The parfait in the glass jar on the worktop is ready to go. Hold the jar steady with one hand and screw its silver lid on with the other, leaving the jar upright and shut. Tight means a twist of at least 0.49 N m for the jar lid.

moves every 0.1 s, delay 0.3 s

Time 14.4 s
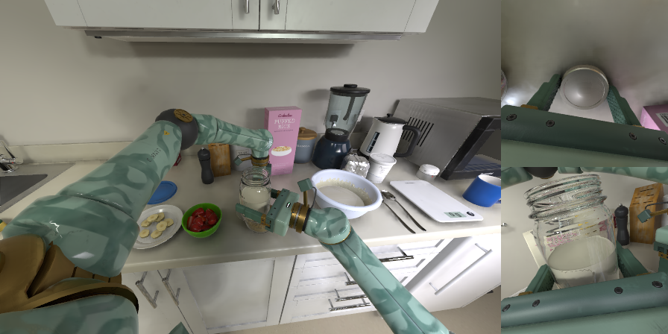C531 R498575337413500549549500587080e573588244 L509610387500600500518500598073e458530342

L499481499
L499462499500501500500
L500450499500502499500
L500448499501505500500
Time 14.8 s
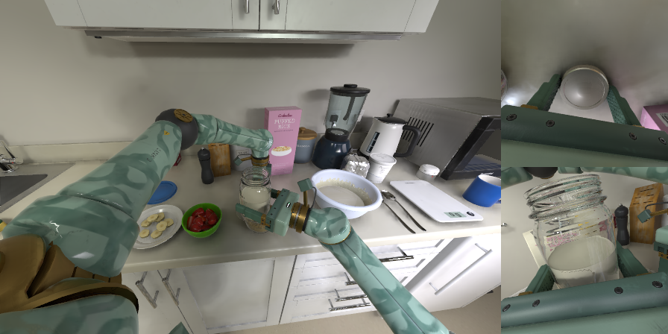C531 R498575337413500549549500587080e573588244 L508610387500600499518501598073e458530341

L500445499502510500500e492479494
L500446496503515499500
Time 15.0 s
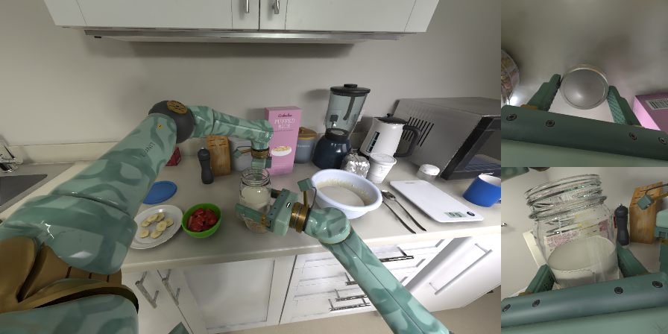C531 R498575337413500549549500587080e573589245 L508600387500600500519500598073e457526341

L498447490504518498500
L496449482504520499500
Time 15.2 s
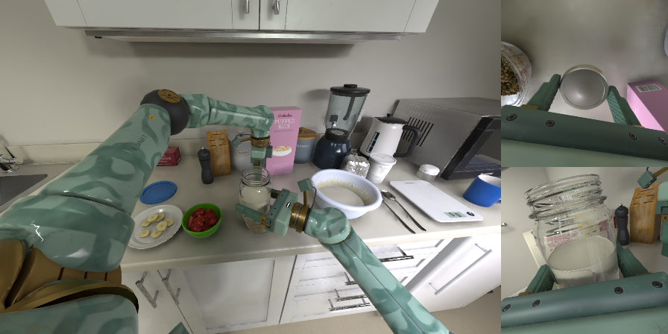C531 R498575337413500549549500587080e573589244 L509588387501600501523499597073e455520339

L495452476504520500500
L495453474504520500500
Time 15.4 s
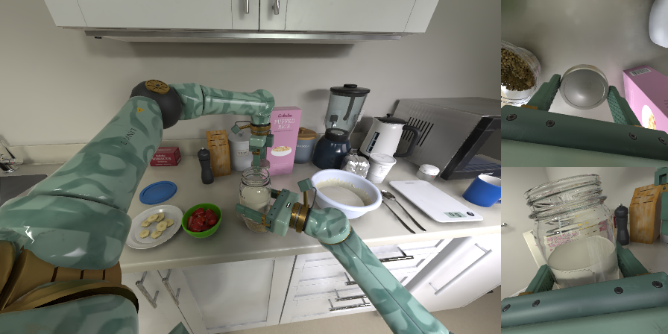C531 R498575337413500549549500587080e573589244 L508577386502600503535496593073e453516338

L495454471504520500500e478484488
L494458469504520500500
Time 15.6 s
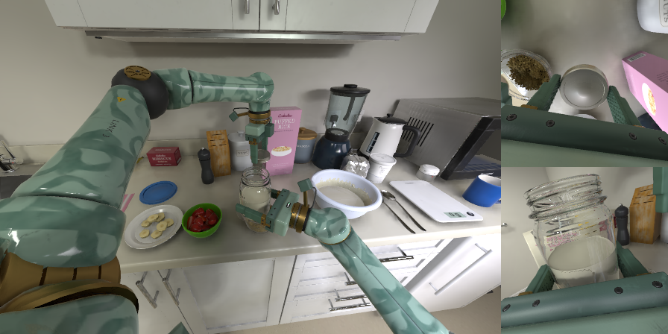C531 R498575337413500549549500587080e573589245 L508566381504600507549493587073e448510336

L492470461505521500500
L490484453505521501500
